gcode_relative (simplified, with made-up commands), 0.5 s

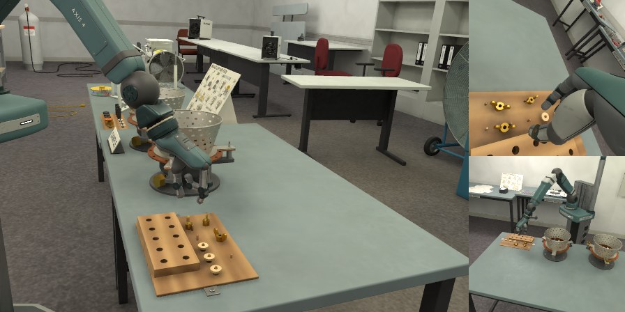R 657 88 96, -5 5 -100, 100 4 -5, 18, tips 15 22 125, 15 67 126, 6 43 74. Base. Camera 1071 -599 459, -40 86 -32, 90 44 5

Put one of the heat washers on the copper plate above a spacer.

G91 G1 X46.9 Y-35.1 Z-39.9 A-2.6 B-3.6 C0.7 S12.7
M100 (thumb) -0.4 4.6 -0.2
M100 (index) 0.2 0.2 -0.9
M100 (middle) 0.2 1.0 -0.1
